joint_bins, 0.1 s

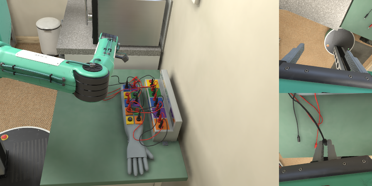R joints 90 35 -103 107 96 -80 73, 505 -117 146, -16 1 -99, -4 -100 -1, 11. L joints 117 77 -79 137 -57 110 -114, 320 328 412, 0 0 -100, 0 -100 0, 110. Torso joints 674. Camera 332 -1048 931, 28 69 -67, 95 -29 10

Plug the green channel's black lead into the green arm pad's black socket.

131 130 127 130 116 132 133 0 127 129 127 129 127 127 128 255 130
